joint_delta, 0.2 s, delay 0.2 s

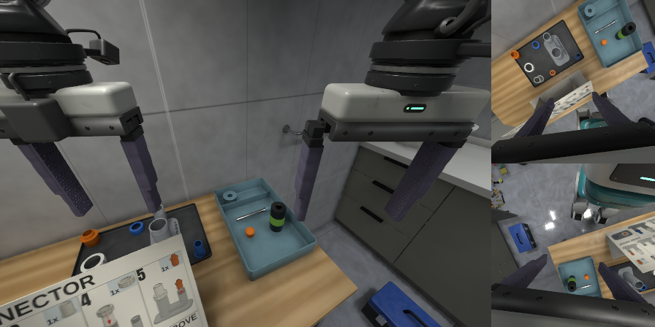R joints 135 40 -98 110 -50 98 -109, 342 -149 374, 0 0 -100, 0 100 0, 128. L joints 144 44 -111 109 131 -96 64, 355 192 373, 0 0 -100, 6 -100 0, 94. Torso joints 376. Base. Camera 159 0 567, 85 0 -53, 0 -100 0

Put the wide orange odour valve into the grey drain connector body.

L456589421504394528449452 B500500500
